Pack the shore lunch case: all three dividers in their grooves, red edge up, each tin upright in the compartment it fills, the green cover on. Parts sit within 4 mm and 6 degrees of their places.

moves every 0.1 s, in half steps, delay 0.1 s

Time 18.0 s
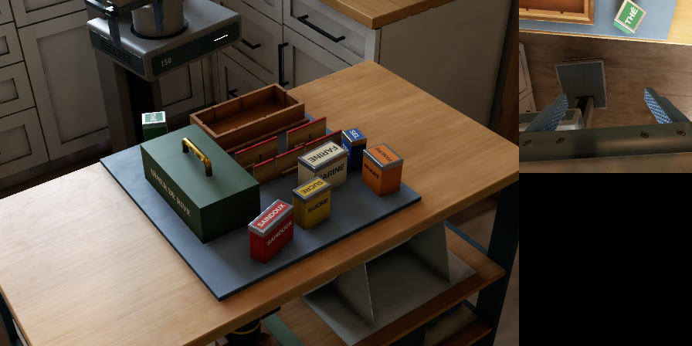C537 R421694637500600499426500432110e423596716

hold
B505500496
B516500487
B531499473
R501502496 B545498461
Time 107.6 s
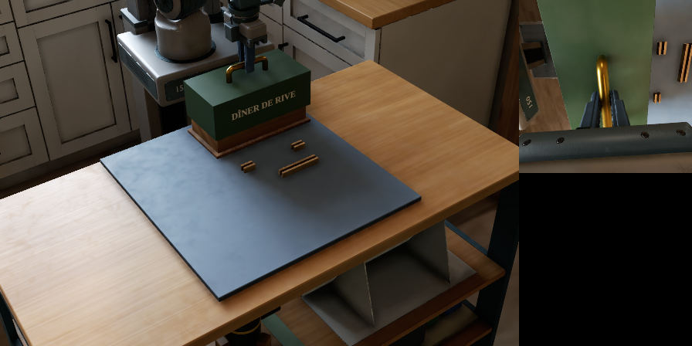C537 R484712624500600499554499416014e450597682

R500544500
R499530501
R499514501
hold
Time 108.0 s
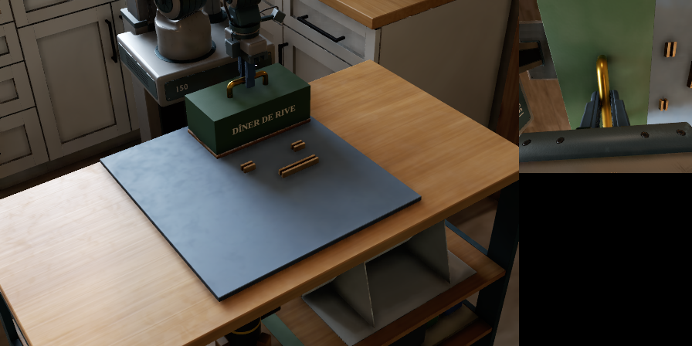C537 R484720624500600499554499416014e454598678

hold
R500500500500498500527
hold
R500500500500500500500
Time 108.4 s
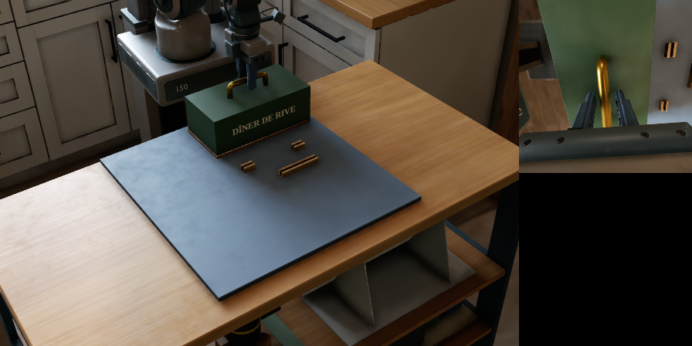C537 R484720624500600499555499417041e454598678

hold
R500492500
R499476501
R500450500
R500424500
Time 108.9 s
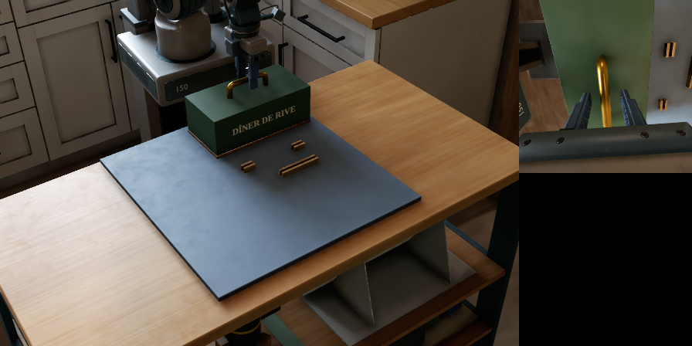C537 R484714624500600499555499416041e451597681

R500416500
R499424499
R500440500
R500460500
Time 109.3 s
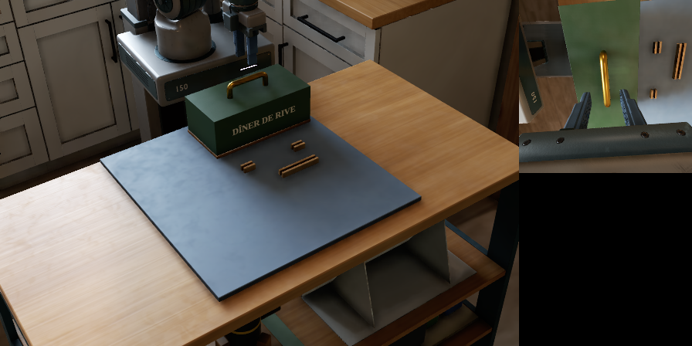C537 R484698624501600499555499416041e442596689

R500478500
R500492500
hold
hold
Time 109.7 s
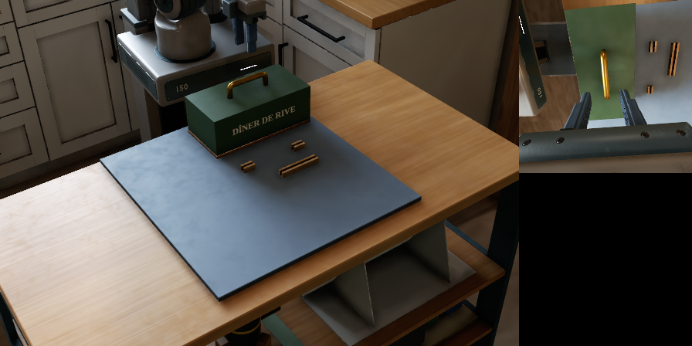C537 R484695624500600499555499416041e441596690

hold
hold
hold
hold
